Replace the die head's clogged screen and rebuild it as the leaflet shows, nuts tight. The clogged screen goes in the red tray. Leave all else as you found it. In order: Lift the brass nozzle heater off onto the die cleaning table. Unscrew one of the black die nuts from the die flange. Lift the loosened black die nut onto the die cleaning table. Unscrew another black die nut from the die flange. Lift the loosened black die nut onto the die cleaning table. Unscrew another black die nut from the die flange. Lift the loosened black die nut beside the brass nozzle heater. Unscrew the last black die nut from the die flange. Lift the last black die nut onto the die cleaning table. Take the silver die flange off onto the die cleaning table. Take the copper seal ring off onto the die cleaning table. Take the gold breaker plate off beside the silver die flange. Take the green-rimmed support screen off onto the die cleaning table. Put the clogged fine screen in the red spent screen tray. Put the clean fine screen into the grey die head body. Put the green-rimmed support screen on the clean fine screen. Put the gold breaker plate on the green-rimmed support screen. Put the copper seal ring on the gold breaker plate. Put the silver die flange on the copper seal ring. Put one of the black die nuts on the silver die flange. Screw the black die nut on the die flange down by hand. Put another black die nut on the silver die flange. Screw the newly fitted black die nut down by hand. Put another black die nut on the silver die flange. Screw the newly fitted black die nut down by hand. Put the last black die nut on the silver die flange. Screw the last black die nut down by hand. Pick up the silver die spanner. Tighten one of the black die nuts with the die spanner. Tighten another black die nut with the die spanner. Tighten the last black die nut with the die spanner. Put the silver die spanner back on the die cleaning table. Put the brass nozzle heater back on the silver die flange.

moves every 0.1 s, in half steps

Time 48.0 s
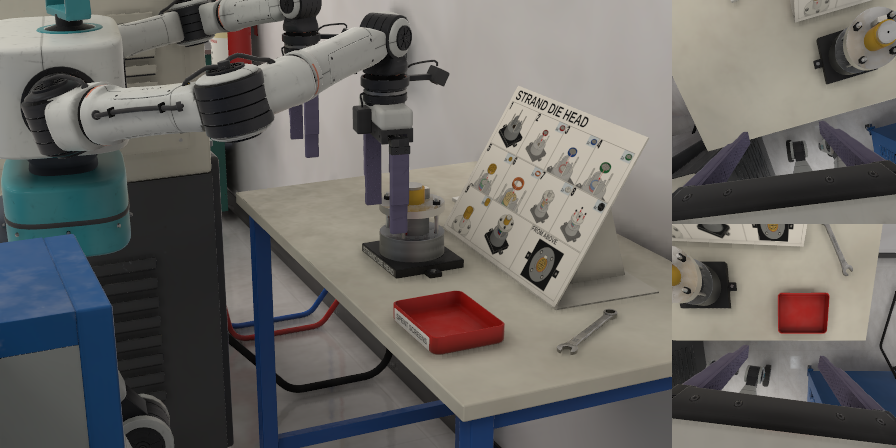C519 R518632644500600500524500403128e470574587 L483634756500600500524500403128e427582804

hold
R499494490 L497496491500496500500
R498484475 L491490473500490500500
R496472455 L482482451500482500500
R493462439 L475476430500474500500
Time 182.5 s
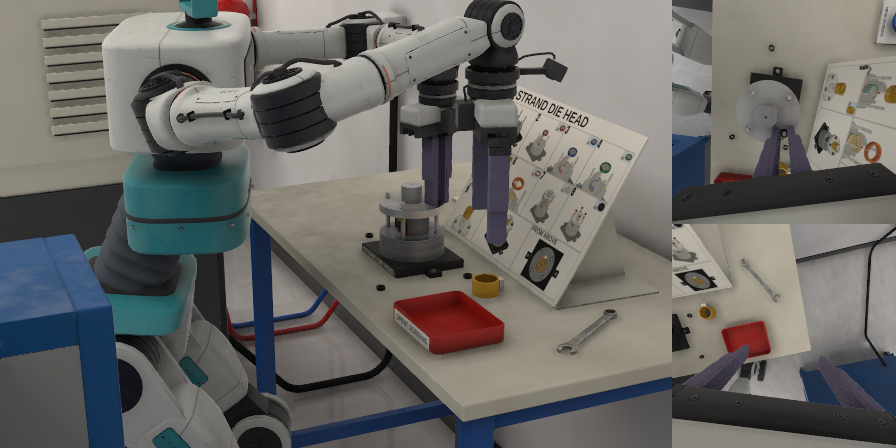C519 R551622607500600500503500400128e489573569 L542648711500600500578500562014e511589779

L500500500500492500500
L500498500500450500500
L500498500500406500500
L500498500500390500500e500500500
L500498500500386500500
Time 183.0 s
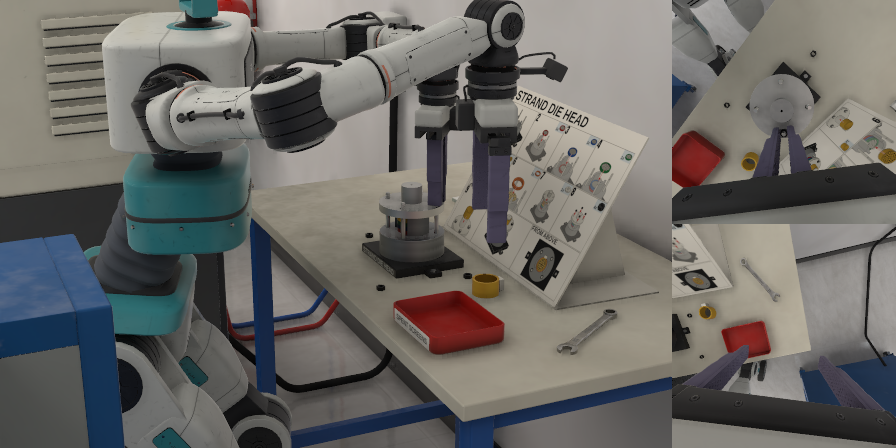C519 R551622607500600500503500400128e489573569 L542648711500600500520500598014e511589779

L500498500500384500500e501494502
L500498500500384500500
L500498500500384500500
L500498500500384500500
L500498500500386500500e502494499
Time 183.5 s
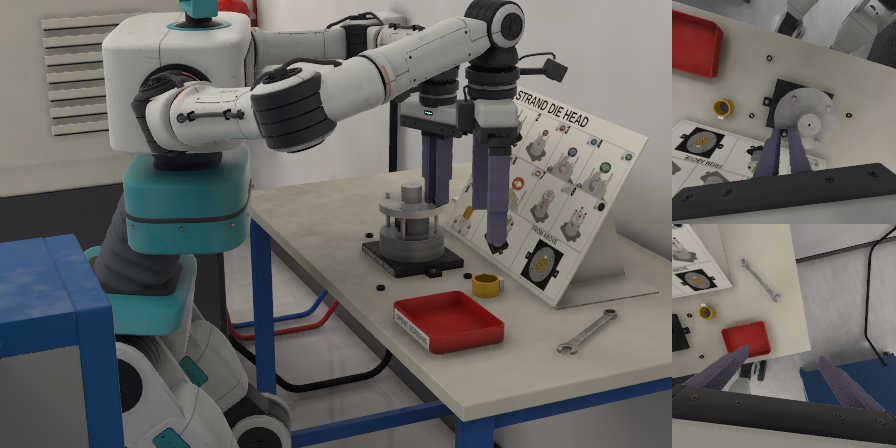C519 R551622607500600500503500400128e489573569 L542648711500600500421500561014e511589779

L500498500500386500500
L500498500500384500500
L500498500500384500500
L500498500500384500500
L500498500500384500500e501494502
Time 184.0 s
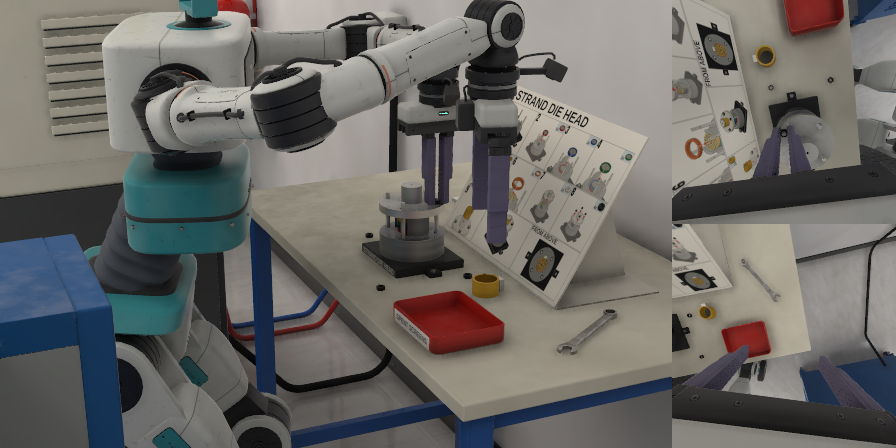C519 R551622607500600500503500400128e489573569 L542648711500600500410500457014e511589779

L500498500500386500500
L500498500500386500500
L500498500500384500500
L500498500500384500500e501496502
L500498500500384500500
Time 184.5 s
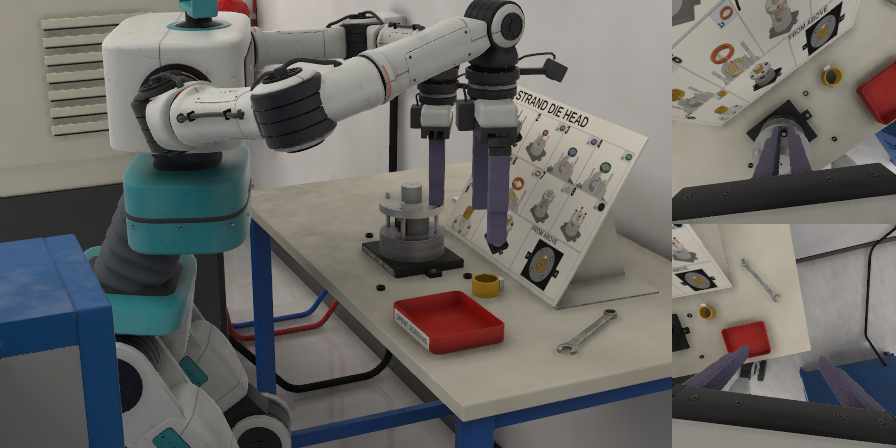C519 R551622607500600500503500400128e489573569 L542648711500600500498500400014e511589779

L500498500500384500500
L500498500500384500500
L500498500500386500500e502494499
L500498500500386500500
L500498500500384500500
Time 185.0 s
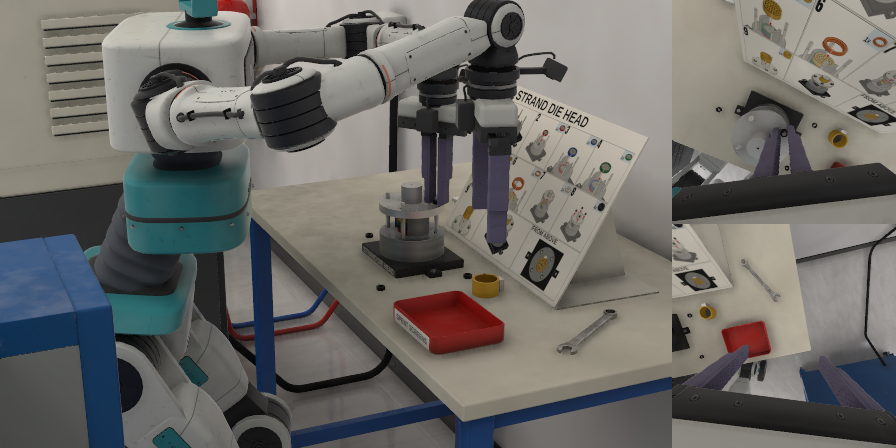C519 R551622607500600500503500400128e489573569 L542647711500600500588500453014e511588779

L500498500500384500500
L500498500500392500500e502496499
L500498500500434500500
L500498500500478500500
hold
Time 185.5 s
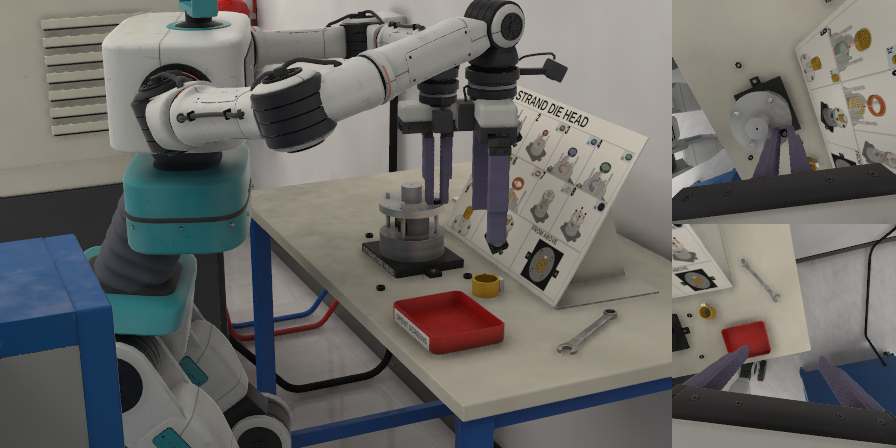C519 R551622607500600500503500400128e489573569 L542647711500600500599500514014e511588779

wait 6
L500496500500500500510
L500496500500500500505
hold
hold
hold
hold
L500502500500526500500
